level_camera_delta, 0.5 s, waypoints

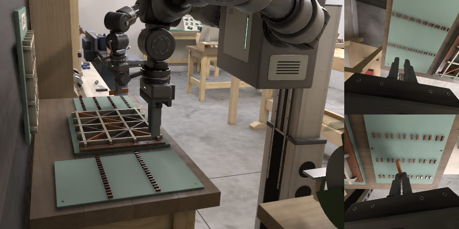R -216 376 1512, 2 100 3, -56 -2 83, 6. L -33 302 825, 0 100 0, -33 0 95, 15. Camera 437, 1 30 95, 100 -4 0

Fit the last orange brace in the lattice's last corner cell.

R552500341503449495494 L500500500
